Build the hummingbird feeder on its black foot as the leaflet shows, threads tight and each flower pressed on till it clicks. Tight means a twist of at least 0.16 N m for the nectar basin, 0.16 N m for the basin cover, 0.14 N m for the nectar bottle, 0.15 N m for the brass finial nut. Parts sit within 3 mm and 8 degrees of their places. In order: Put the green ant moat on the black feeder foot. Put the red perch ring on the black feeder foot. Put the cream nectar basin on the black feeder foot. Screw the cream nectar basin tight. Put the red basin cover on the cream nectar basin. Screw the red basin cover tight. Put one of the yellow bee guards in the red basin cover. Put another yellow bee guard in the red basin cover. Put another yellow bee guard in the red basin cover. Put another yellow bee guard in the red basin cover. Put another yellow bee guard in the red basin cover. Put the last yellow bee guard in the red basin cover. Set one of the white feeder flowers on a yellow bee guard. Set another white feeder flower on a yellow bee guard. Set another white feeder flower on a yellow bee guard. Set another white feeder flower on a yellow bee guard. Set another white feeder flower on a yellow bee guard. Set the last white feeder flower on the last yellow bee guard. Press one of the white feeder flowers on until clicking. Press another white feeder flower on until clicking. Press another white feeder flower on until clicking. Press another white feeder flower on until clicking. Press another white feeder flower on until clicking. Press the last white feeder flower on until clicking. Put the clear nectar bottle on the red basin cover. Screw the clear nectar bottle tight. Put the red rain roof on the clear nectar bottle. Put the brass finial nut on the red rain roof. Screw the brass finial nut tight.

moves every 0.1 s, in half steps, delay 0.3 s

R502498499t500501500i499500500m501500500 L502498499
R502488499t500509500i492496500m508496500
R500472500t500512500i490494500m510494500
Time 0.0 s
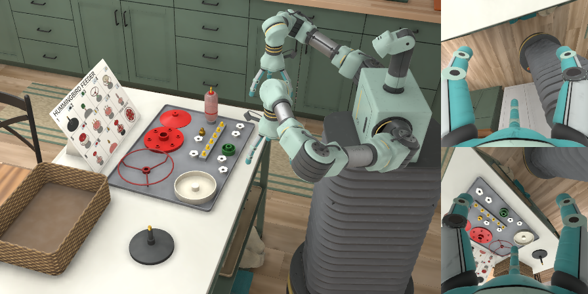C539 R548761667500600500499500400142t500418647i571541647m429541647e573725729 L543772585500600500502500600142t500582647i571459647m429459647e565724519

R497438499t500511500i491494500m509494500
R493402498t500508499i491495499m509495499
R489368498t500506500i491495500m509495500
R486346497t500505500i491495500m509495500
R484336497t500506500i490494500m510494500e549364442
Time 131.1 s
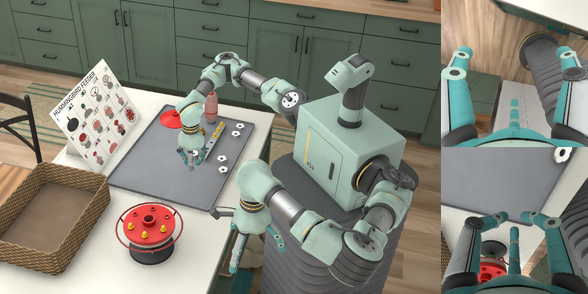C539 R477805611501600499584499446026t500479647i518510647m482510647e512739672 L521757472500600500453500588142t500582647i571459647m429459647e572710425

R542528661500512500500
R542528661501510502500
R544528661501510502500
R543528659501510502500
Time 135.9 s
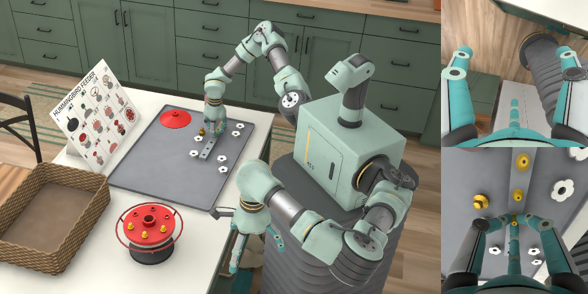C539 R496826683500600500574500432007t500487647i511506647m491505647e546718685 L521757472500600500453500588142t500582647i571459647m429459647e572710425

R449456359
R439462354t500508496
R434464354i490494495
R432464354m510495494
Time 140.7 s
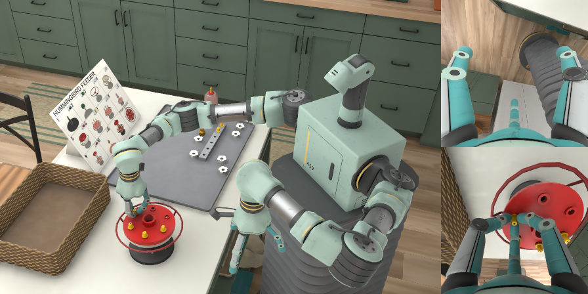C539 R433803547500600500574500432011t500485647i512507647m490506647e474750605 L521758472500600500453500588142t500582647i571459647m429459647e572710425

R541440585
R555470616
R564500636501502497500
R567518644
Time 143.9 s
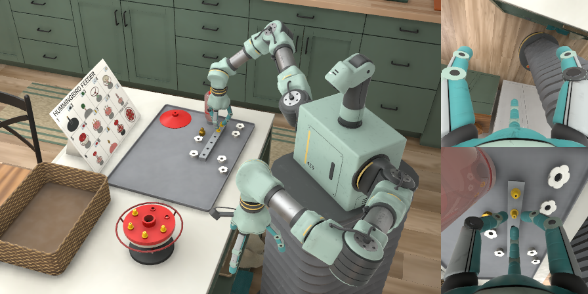C539 R500822694500600499569499428026t500478647i518510647m482511646e554718686 L521758472500600500453500588142t500582647i571459647m429459647e572710425

R502508499
R501520497
R501530497503502501500
R501530497
R502522499
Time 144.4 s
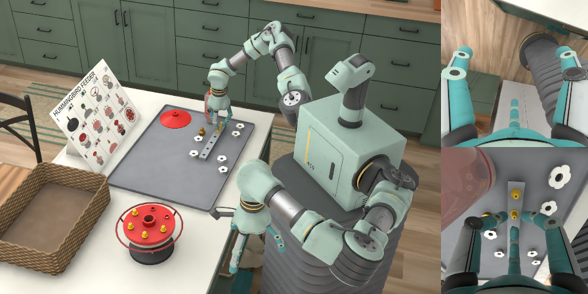C539 R500823694500600500569500428026t500478647i518510647m482511646e554719686 L521757472500600500453500588142t500582647i571459647m429459647e572710425

R502512499500500500500
hold
hold
hold
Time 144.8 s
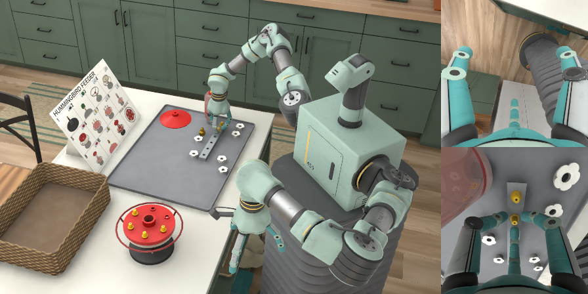C539 R500828694500600501569501427026t500478647i518510647m482511646e551721686 L521757472500600500453500588142t500582647i571459647m429459647e572710425

Rt500504500i496498500m503498500
Rt500505500i495498500m504498500
Rt500505500i495497500m504498500
Rt500505500i495497500m504498500
Rt500505500i495497500m504498500
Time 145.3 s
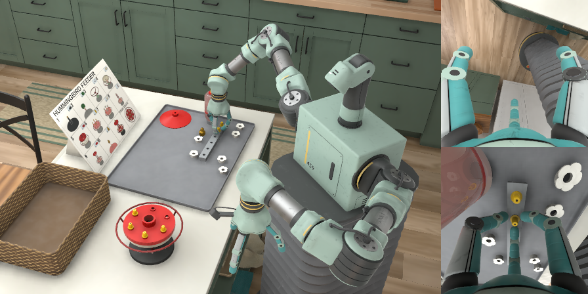C539 R500829694500600500569500427023t500480647i517510647m483510647e551721686 L521757472500600500453500588142t500582647i571459647m429459647e572710425

Rt500505500i495497500m504497500
Rt500505500i495497500m504497500
Rt500501500i499499499m504497500
Rt500503498i496497497m503498498
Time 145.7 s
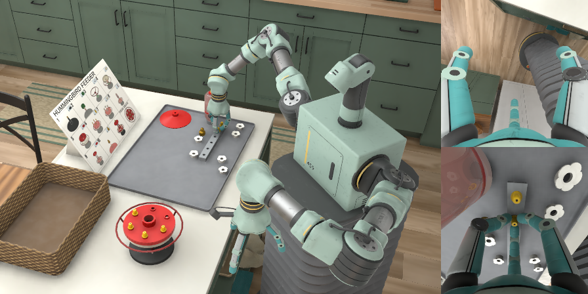C539 R500829694500600500569500427012t500487647i511507647m487507647e551721686 L521757472500600500453500588142t500582647i571459647m429459647e572710425

Rt500506496i491495494m507496495
Rt500509496i488494494m509495494
Rt500507497i491495496m508496496
R502494499t500506497m507496496
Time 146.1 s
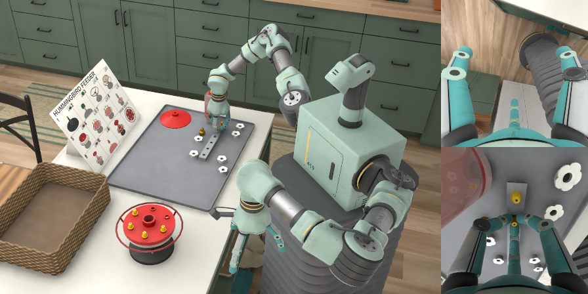C539 R500829694500600500569500427009t500488647i511506647m489506647e551721686 L521757472500600500453500588142t500582647i571459647m429459647e572710425

R502482499
R504468494i491494495m508496496
R507452472
R508446440
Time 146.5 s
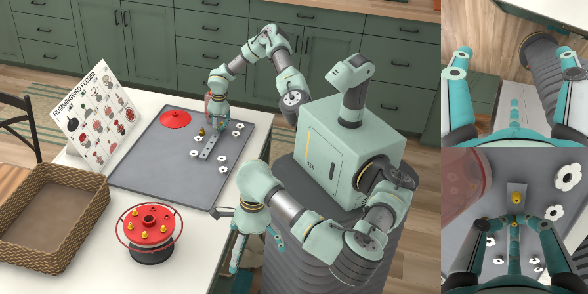C539 R500829694500600500569500427007t500489646i510506647m489506646e551721686 L521757472500600500453500588142t500582647i571459647m429459647e572710425

R499446398500498500500t500507497e509468495
R486450367500496500500m509495495e487480494
R471456349500494500500e468496495
R462460342i490494494
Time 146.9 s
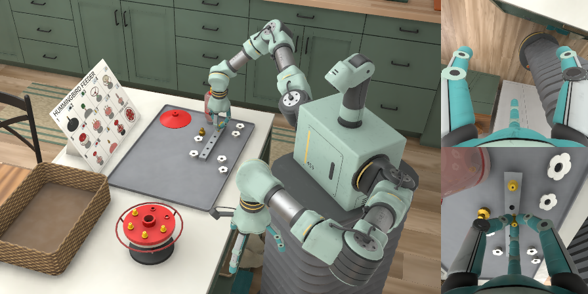C539 R500822688500600500569500427007t500488646i510506647m489506646e553717686 L521757472500600500453500588142t500582647i571459647m429459647e572710425

R457464341500496500500
R455464342498496501500
R455464342498494501500t500508496m510495494
R455464342498494501500
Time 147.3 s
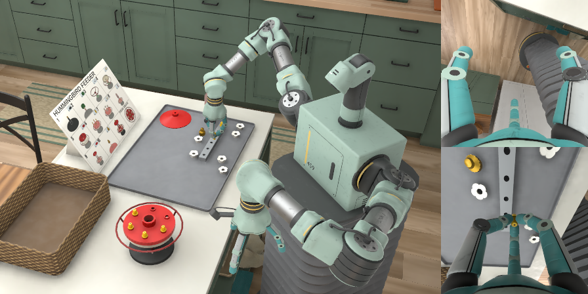C539 R495815664500600501571501429007t500489646i510506647m489506646e550715685 L521758472500600500453500588142t500582647i571459647m429459647e572710425

R457464341500494500500i490493494
R455464342500494500500
R455464342
R455464340498494501500
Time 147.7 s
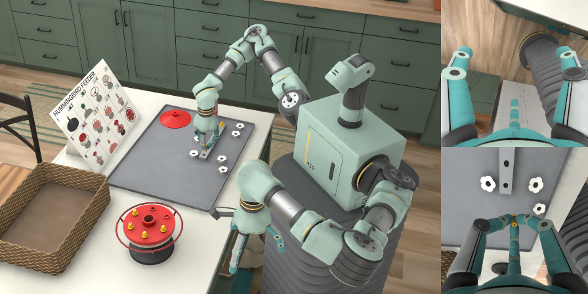C539 R487809638500600500573500431007t500489646i510506647m489506646e536720683 L521757472500600500453500588142t500582647i571459647m429459647e572710425

R455464340e363598403
R455464340500494500500
R457464341500494500500
R457464341
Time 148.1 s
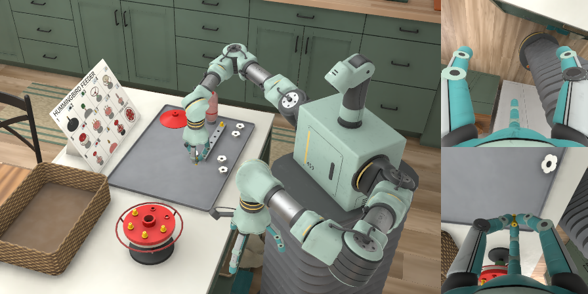C539 R479804612500600500575500434007t500489646i510505647m489506646e516735675 L521757472500600500453500588142t500582647i571459647m429459647e572710425

R457464341500494500500
R455462342
R455462342501494502500
R458466343
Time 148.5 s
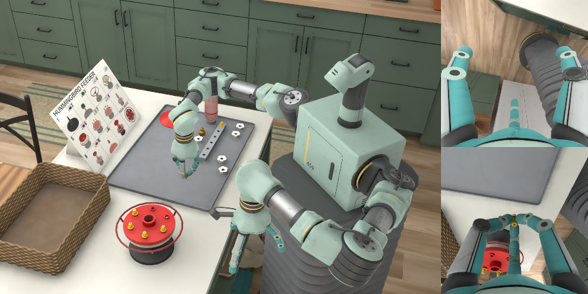C539 R471799586500600500577500436007t500489646i510505647m489506646e495748656 L521758472500600500453500588142t500582647i571459647m429459647e572710425

R461478350501494502500
R464496366
R475518409498496501500i489493494
R489530451
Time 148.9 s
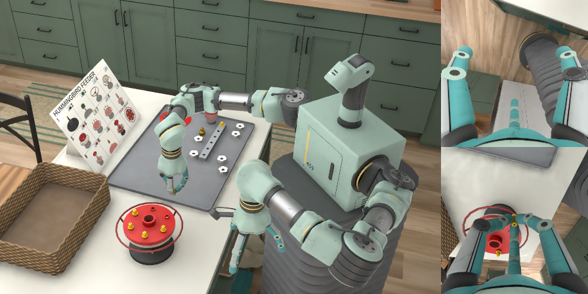C539 R463793560500600501579500438007t500489646i510505647m489506646e480749630 L521758472500600500453500588142t500582647i571459647m429459647e572710425

R497528486
hold
hold
R503500501
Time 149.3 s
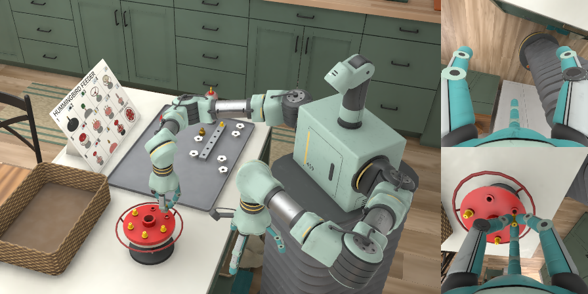C539 R459796545500600501580500440007t500489646i510505647m489506646e475749613 L521758471500600500453500588142t500582647i571459647m429459647e572710425

hold
hold
hold
hold
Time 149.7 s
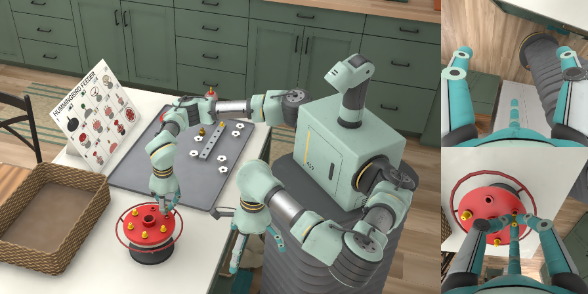C539 R459798545500600500580500440007t500489646i510505647m489506646e475751613 L521757472500600500453500588142t500582647i571459647m429459647e572710425

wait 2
R503500501504500499500
R503504501505500496500
R504510501507500495500
R504516501505500496500
R504520501503500497500
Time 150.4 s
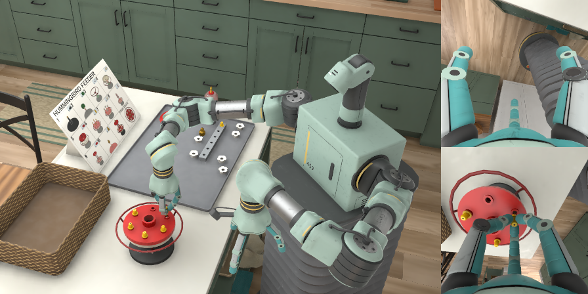C539 R459798545500600500580500440007t500489646i510505647m489506646e475751613 L521757472500600500453500588142t500582647i571459647m429459647e572710425

R503520501
R503520501
R503516501
R503510501
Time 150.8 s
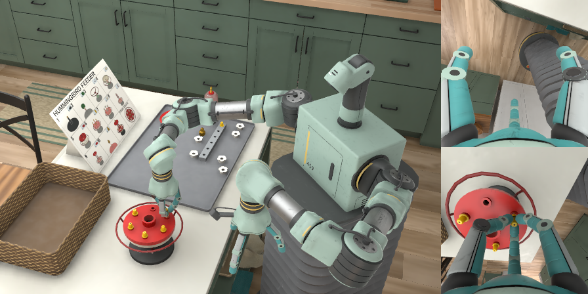C539 R459800545502600503580500440007t500489646i510505647m489506646e475751611 L521758472500600500453500588142t500582647i571459647m429459647e572710425

hold
hold
Rt500507497i491495495m507496497
R503498501t500502499i497498498m503499499
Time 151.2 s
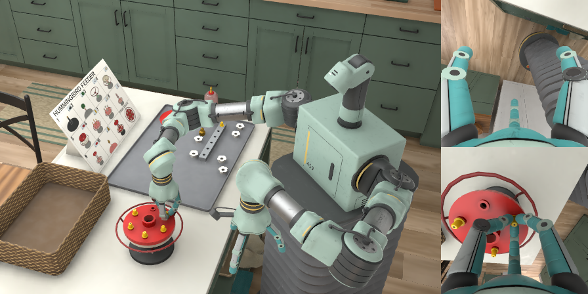C539 R459804545503600504580500440007t500489646i510505647m489506646e475753611 L521757472500600500453500588142t500582647i571459647m429459647e572710425

R503496501t500499500i501500500m499500500
R503494501t500498500i502501500m498501500
R503480501t500497500i503502500m497502500
R503460503t500496500i504502500m497502500
R507424514t500493500i507504500m494504500
R512398534501504502500m496503500
R522404573501512502500
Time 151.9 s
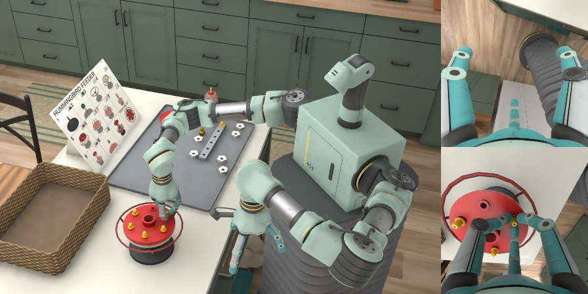C539 R459802546503600504580500440013t500486647i512507647m487507646e475753611 L521758472500600500453500588142t500582647i571459647m429459647e572710425

R535430613501520504500
R543472642503526503500e538476633
R548502655504530505500e553496640
R547524658504532505500e566508642
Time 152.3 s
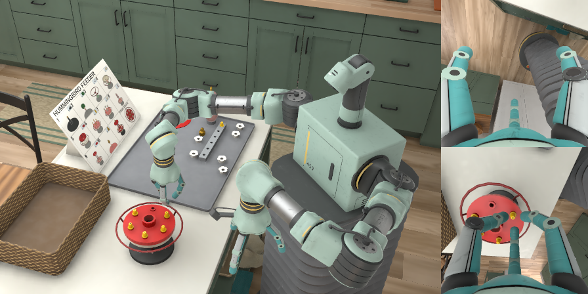C539 R461788552502600504578501437025t500480647i518510647m482510646e475744616 L521758472500600500453500588142t500582647i571459647m429459647e572710425

R548532655504534505500e580510643
R548536655504534505500
R550536654504534505500
R548534655502534506500
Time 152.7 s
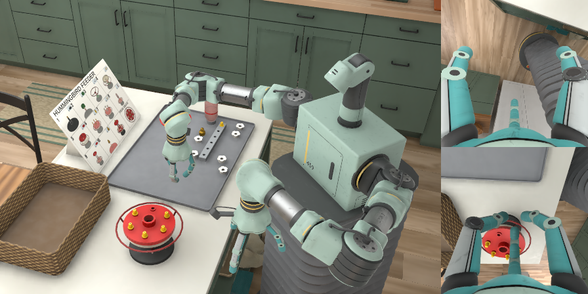C539 R468788577500600505566504425026t500479647i518510647m482511646e483743639 L521757472500600500453500588142t500582647i571459647m429459647e572710425

R548534655502532506500
R548534655503532508500
R548534655503532508500
R548534655503534508500
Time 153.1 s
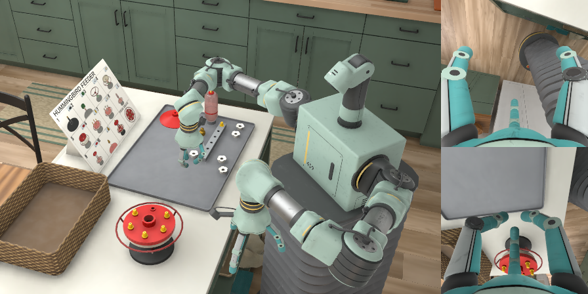C539 R476795603498600506550507414026t500479647i518510647m482511646e500742662 L521757472500600500453500588142t500582647i571459647m429459647e572710425

R548534655501534508500
R548534655501534508500
R550534654501534508500
R548534655501532508500e617460523
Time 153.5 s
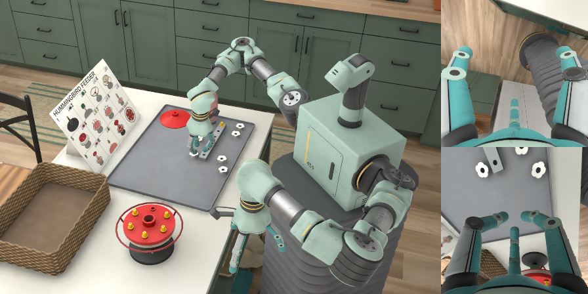C539 R483801629495600508533510406026t500479647i518511647m482511646e523731679 L521757472500600500453500588142t500582647i571459647m429459647e572710425

R548534655501532508500
R548536655501532508500
R548536655501534508500
R548534655501534508500
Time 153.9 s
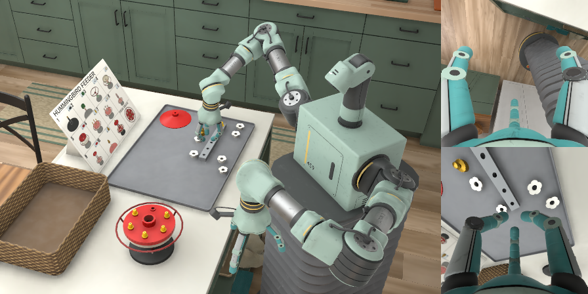C539 R491808654492599510514511402026t500479647i518511647m482511646e545720685 L521757472500600500453500588142t500582647i571459647m429459647e572710425

R548534655499534509500
R547532647501530508500e559520504
R542532634500528506500
R532530599500520506500
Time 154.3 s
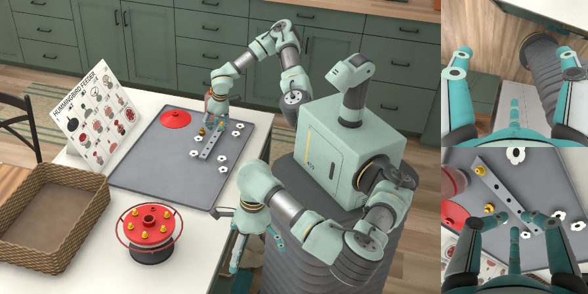C539 R498814680490599511494511401026t500479647i518511647m482511646e560717687 L521757472500600500453500588142t500582647i571459647m429459647e572710425

R521528563
R510520528501506502500
hold
hold
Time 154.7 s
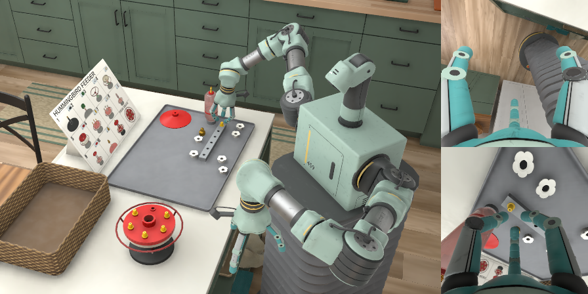C539 R504820701488599512479509403026t500479647i518511647m482511646e569721687 L521757472500600500453500588142t500582647i571459647m429459647e572710425

hold
hold
hold
hold
R502496499
